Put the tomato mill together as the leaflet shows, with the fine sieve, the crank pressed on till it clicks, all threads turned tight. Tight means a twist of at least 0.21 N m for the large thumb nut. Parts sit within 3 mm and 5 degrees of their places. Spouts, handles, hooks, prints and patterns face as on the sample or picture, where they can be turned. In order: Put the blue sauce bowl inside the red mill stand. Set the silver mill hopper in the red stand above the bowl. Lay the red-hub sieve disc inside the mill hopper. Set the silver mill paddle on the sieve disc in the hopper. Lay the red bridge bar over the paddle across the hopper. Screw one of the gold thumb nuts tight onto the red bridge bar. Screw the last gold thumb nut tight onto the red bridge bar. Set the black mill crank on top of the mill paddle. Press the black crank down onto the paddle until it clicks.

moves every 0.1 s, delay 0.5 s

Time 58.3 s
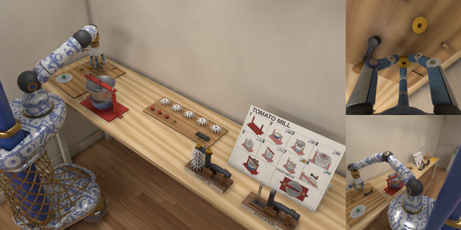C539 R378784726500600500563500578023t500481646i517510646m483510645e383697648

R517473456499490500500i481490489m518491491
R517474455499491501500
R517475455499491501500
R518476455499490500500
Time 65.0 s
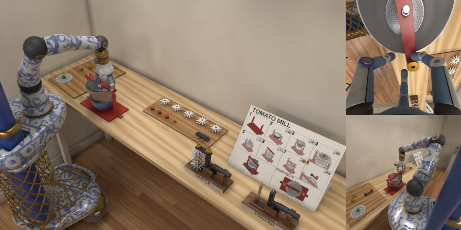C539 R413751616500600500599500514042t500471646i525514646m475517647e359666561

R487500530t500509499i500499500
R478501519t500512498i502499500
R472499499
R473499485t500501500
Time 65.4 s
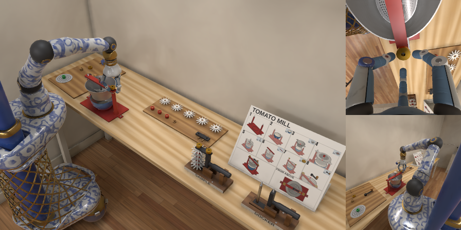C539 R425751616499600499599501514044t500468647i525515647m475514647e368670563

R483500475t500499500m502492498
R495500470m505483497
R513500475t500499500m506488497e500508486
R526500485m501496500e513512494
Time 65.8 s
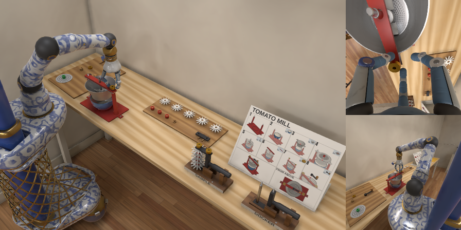C539 R420751626500600499599500514041t500472647i523514647m475515647e367668567

R531500499i495501500m499500501e522511504
R529500511i487507499e525509512
R516500523i487502498
R500500530i495503499
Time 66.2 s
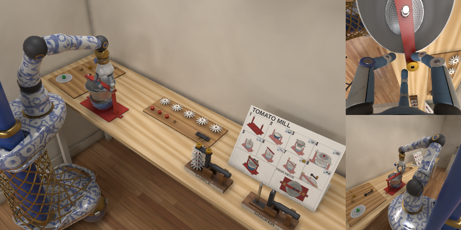C539 R414751615500600500599500515042t500472646i528513647m476516646e359667560

R487500530i499502500
R478501519t500512498
R472500500t500505499
R474499485t500501500
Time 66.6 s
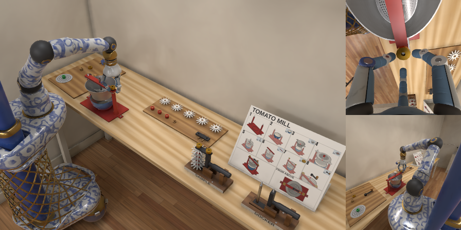C539 R425751616499600499599501514043t500469647i527512647m476514647e368671563

R483500475t500499500m502492499
R495500470m504483498e486503481
R513500476t500499500m505487497e500508486
R526500485m501495499e513510495
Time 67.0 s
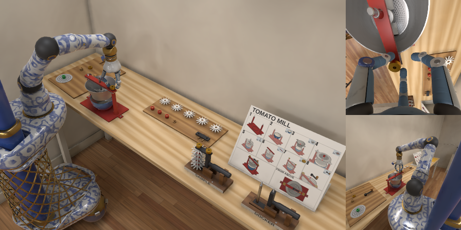C539 R418751625500600499599500514043t500472647i524514646m475520647e365667566

R531500499i495501500m499499501e521510505
R529501511i487506500m499502501e525509513
R516501523i487501498e521505516
R500499530i495502499
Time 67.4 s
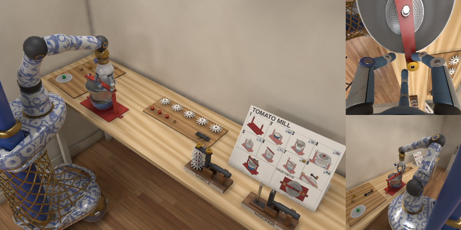C539 R414751615500600500599500515042t500472646i528513647m476516646e359667559

R487500530i499502500
R478501519t500512497
R472500499t500506499
R473499485t500501500
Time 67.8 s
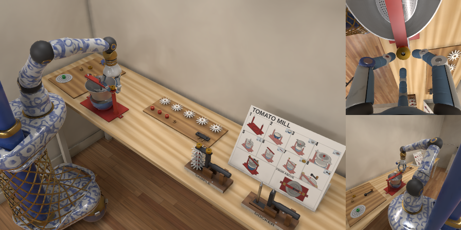C539 R425751616499600499599501514044t500468647i527512647m476514647e368671563

R483500475m502492499
R495500471m504484498e486503482
R513499476t500499500m505488498e500508487
R526500485m501496500e512510495
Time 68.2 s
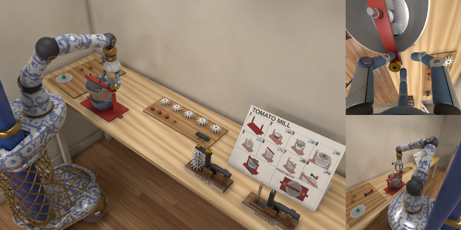C539 R420751625500600499599501514041t500471647i524514647m475515647e368668567

R531500499i495501499m499499500e522510505
R529500511i487506498e525509513
R516500523i487501497m499501500e520504517
R500500530i495502499e512499517
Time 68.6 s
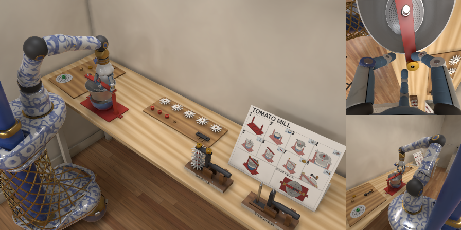C539 R414751615500600500599500515042t500472646i528513647m476516646e359667559

R487500530i499502501e502494512
R478501519t500512498
R472500499
R473499485t500501500
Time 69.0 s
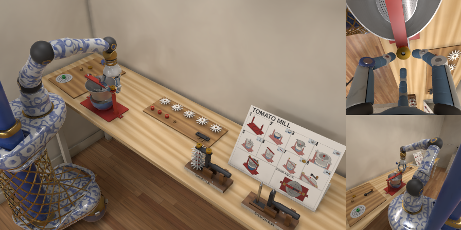C539 R425751616499600499599501514043t500468647i527512646m476514646e368671563

R483500475m502492499
R495500471m505484499
R513500476t500499500m505489498
R526500485m501496500e513511495
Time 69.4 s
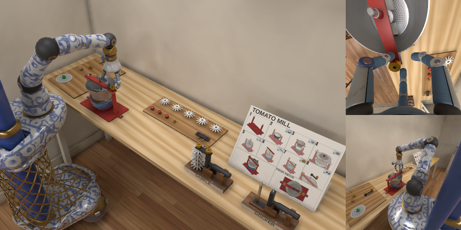C539 R418751625500600499599500515043t500472646i525514647m474520647e365667566

R531500499i494501499m499499500e522512504
R530501511i487506499e525510512
R515500523i487501497e521505516
R500499530i495502499
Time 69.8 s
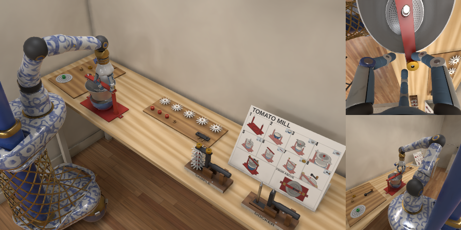C539 R414751615500600500599500515042t500472647i528513647m476516647e359667559

R487500530i499502500
R478501519t500512498
R472500499
R473499485t500501500
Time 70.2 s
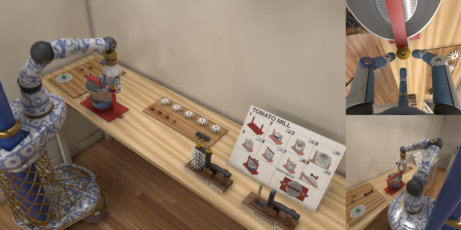C539 R425751616499600499599501514043t500468647i527512647m476514647e368671563

R483500475m502492499
R495500471t500498500m505484498
R513500476m505488498
R526500485m501496500e513511494
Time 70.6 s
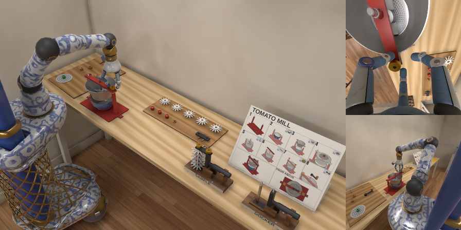C539 R418751625500600499599500515043t500472647i524514646m474520647e365667565

R531500499i495501499m499499500e522512503
R530501511i487506499e525510512
R515500523i487501498e520504517
R500499530i495503500e512499517
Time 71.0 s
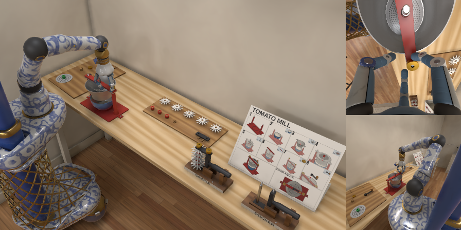C539 R414751615500600500599500515042t500472647i528513647m476516646e359667559

R487500530t500508498i499502500e502494512
R480501520t500512498
R483500507
R492500502t500501500
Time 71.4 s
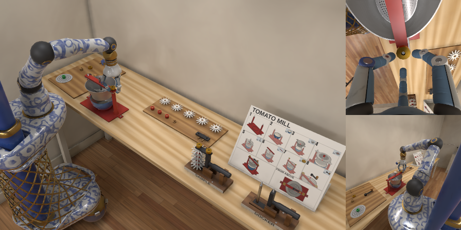C539 R425751616499600499599501514043t500468647i527512646m476514646e368671563

Rt500499500
Rt500498500m503493499
R497500499500500500500m503492499
R488500492m504491499
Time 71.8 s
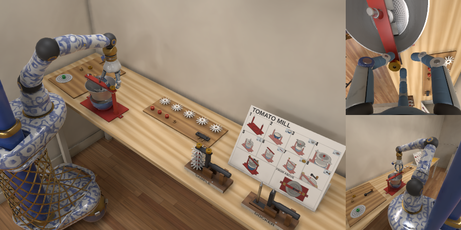C539 R419751626500600499599500514042t500472646i524514646m474518647e368668566

R479500483
R483500474m503484498
R495500470m504476497
R513499477
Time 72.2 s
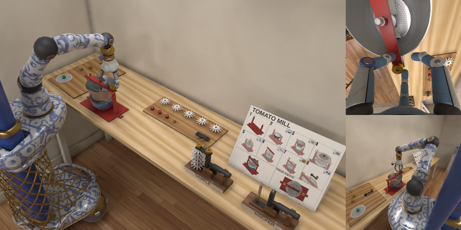C539 R418751626500600499599500514044t500472646i524514646m473520647e367668566

R526500486m500501500e513511494
R530500499i495501500m499506501
R529501510i487505499m498506501
R515501523i488501498
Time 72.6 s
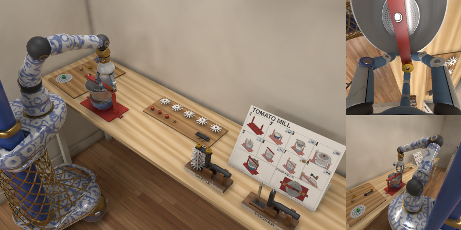C539 R413751619501600499599499515045t500471646i524514646m472520648e360666562

R501500530i495502499
R487500529t500508498i499502500
R478501518t500512498
R472499499
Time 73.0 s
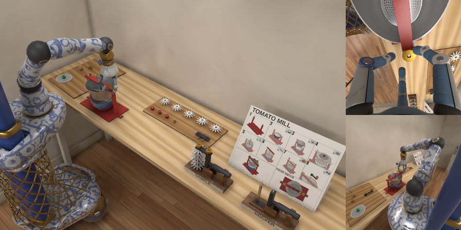C539 R421751614500600500599500515044t500471646i534512648m477511646e364670559

R473499486t500501500m500499500e477493486
R483500475m502492499
R495500470m505484499
R513500476t500499500m505488498
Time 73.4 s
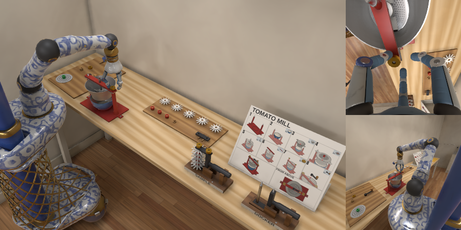C539 R422751624500600499599501515042t500468647i523514646m476514646e369670566

R526500486m501496499
R531500498i495502500m499499500
R529501511i488507500
R515501523i488502498
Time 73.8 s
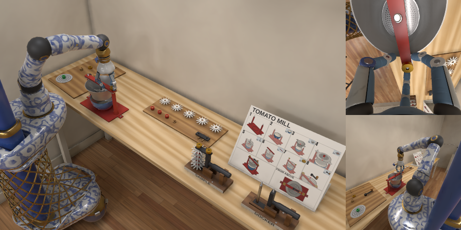C539 R413751618501600499599499515043t500473646i524514646m473519647e359667560

R500499530i495502499
R488500529t500508499i499502500
R479501519t500512498e492493503
R472500500t500505499
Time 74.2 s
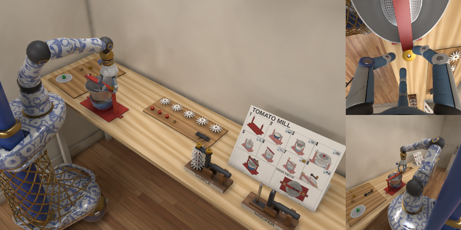C539 R421751614500600500599500515045t500472646i535511648m476513646e364670560

R473499485t500501500i501500500
R483500475t500499500m501492499
R495500468m499482500
R510500473t500499500m501479499
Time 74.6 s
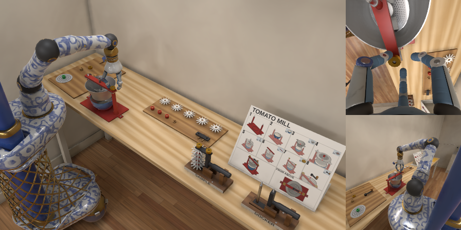C539 R421751625500600499599500515041t500470647i524514646m475514646e368669566

R524500486m500492499
R526501501i493501499m499498500
R520500513i487508500e521507510
R505501515i486508500m499502501
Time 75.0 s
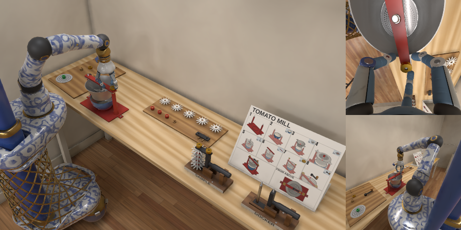C539 R414751618501600499599499515045t500472647i525514646m475524647e359667560

R490500511i493504499
R489499506i499502500m500501500
hold
hold
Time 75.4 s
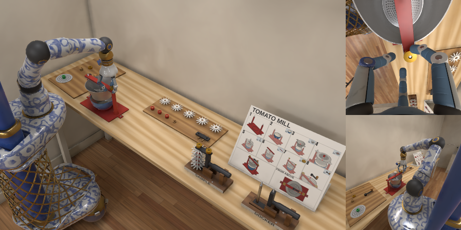C539 R421751615500600500599500515044t500472647i533509647m476513646e365670561

hold
Ri501500500
hold
hold
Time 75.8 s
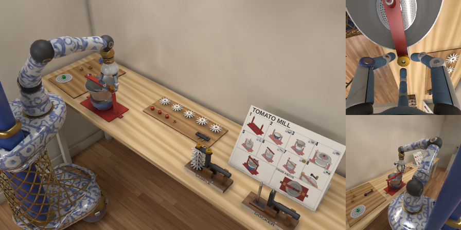C539 R419751619500600499599500514040t500471647i523515646m475514647e365669562

R500502500500502500500t500505500i496497500m504498500
R500503499500503500500
R500502499500504500500t500505500m504498500
R500500500500505500500t500505500i496498500m504497500
R500500501500506500500t500505500i496498500m504497500
R500500500500510500500t500505500i496498500m504497500
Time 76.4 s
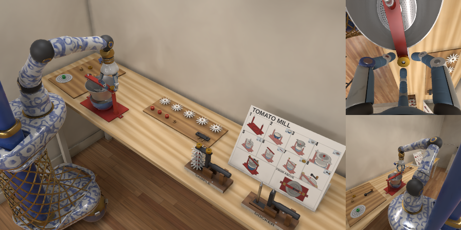C539 R419752619500600499599500513040t500472647i524514646m476514647e365669562

R500500499500518500500t500505500i496497500m501500500
R500500499500527499500t500502499i496498498m504498498
R500500500500538499500t500507497i489495495m509494496
R500500500500545500500t500511494i483492491m515490492
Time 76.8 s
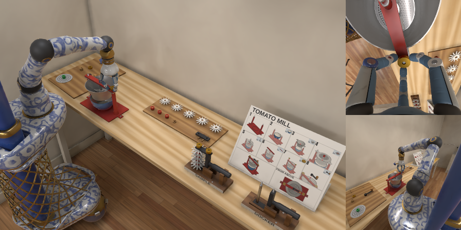C539 R419752619500600499600500506028t500479647i519511647m481511647e365668563

R501499500501543500500t500513494i481492491m515490492
R501499500501538499500
R500499499500528499500i481498491m512488492
R500499499500518499500t500512494i480501492m511486492
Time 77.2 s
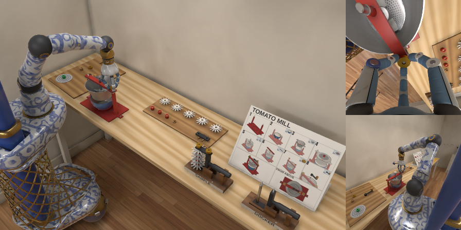C539 R419752619500600499595500467025t500481647i519510647m483511646e362664567

R500499499500510500500i479503492m510484492
Ri479504492m509483492
hold
Ri478505492m509481492
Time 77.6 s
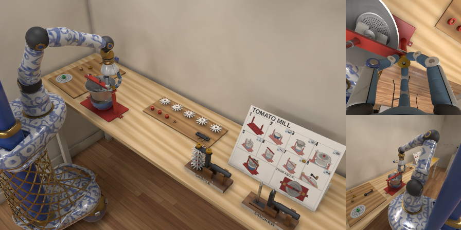C539 R419752619500600500564500423022t500482646i520503646m486514646e358659574

R500499498500501500500
R500499498500510500500
R500499498500520500500i479505492m509481492
R500499498500525499500
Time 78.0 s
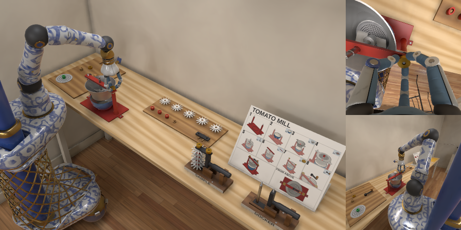C539 R419752620500600500557500418022t500482646i519504646m485513646e358659575

R499499498500525499500
R499499499500516500500
hold
R499499498t501513494m509480491
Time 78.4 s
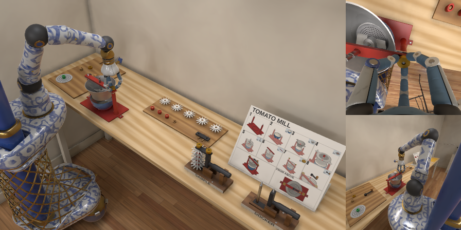C539 R419752619500600500545500410022t500482646i519505646m485512646e357658577

R499499498499501500500
hold
hold
R499499498500499500500t501510496i485500494m510488494
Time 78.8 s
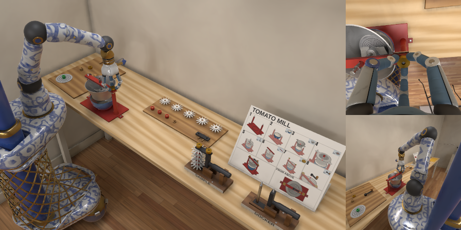C539 R419752619500600500523500403023t500481646i519505646m484512646e356657579

R499499498500497500500t500503498i495501498m503495498
R499499498500494500500t500499500i500501500m499500500
R499499499500491500500t500499500i501502500m498501500
R499500499500488501500t500499500i501502500m498501500
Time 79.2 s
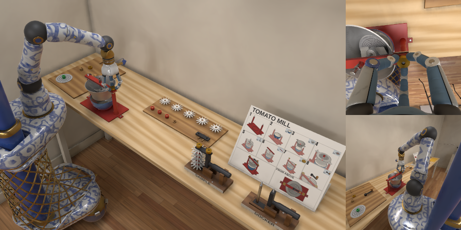C539 R419752619500600499523499403023t500481646i519505646m484512646e356657579

R500499500500487501500t500501500i499501500m499500500
R500494501500491500500t500498500i501502500m497502500
R499488504500494500500t500491499i505506500m493503500
R498482510500493500500t500490499i505507500m492503500
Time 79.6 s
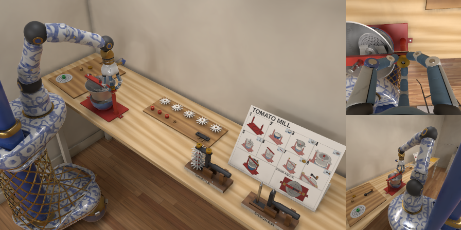C539 R419752619501600500531499405026t500479647i521505646m483512646e356657579

R498480518500489500500t500493500i504507500m494501500
R495482529500485500500t500498500
R492487540500483500500
R489493546500482500500t500501500
